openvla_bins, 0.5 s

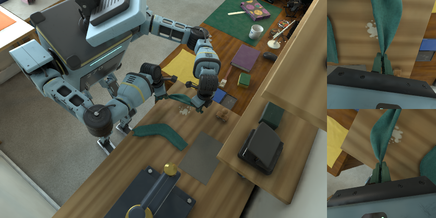R 12 -67 1111, 33 46 83, 15 84 -52, 5. L 176 0 1082, -5 52 85, 75 -54 37, 5. Base. Camera 1827, 4 -53 -85

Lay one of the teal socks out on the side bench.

87 188 85 129 124 124 1 86 188 84 129 127 124 11 128 128 128
